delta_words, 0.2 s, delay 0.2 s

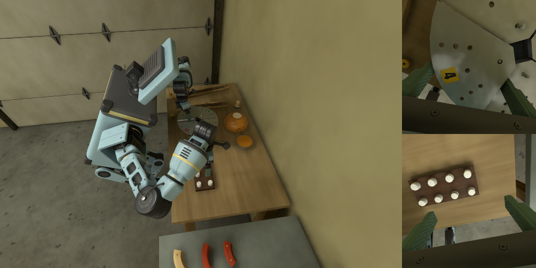R 18 744 496, 1 100 0, 14 0 -99, 110. L -98 833 919, 9 100 3, 41 -1 -91, 105. Base. Camera 1769, 0 74 67, 100 0 0

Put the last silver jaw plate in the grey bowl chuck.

R right 0 L down 1 near 1 tipaway 0 open 5 B500500500
